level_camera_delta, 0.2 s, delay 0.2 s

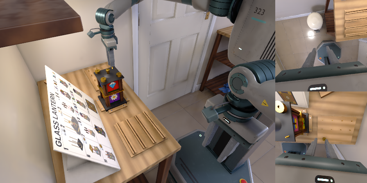R -151 499 798, 0 100 0, -40 0 91, 34. L 224 451 251, 0 100 0, -50 0 86, 46. Base. Camera 630, 0 66 75, 100 1 0

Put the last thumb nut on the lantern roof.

R509566528500487501500 L500500500 B500500500
